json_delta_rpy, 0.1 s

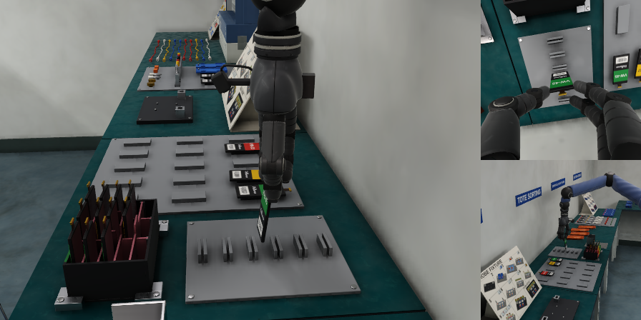R 751 -427 128, 1 2 -100, 39 92 2, 38, tips 0 -31 176, 15 31 178, -15 27 177. Camera 536 -1006 416, 25 89 -39, 96 -27 0

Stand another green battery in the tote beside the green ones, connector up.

{"arm": {"position": {"x": -22.5, "y": -2.1, "z": 8.7}, "rotation": {"roll": 0.6, "pitch": 1.8, "yaw": 0.1}, "grip": 0.15}}
